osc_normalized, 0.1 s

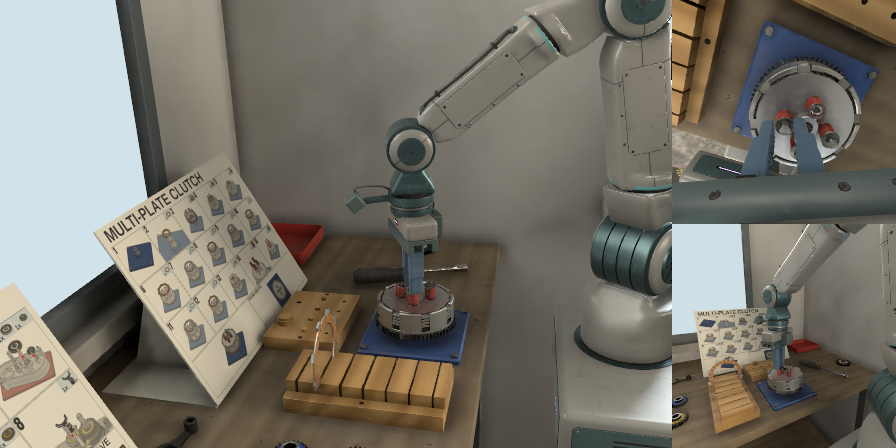R 396 91 929, -1 -1 -100, 44 -90 1, 18. Base. Camera 230 1056 1402, 27 -90 -35, -96 -26 -6

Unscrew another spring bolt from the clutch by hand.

[0.000, 0.000, 0.000, 0.001, 0.000, -0.355, 0.68, 0.000, 0.000, 0.000]
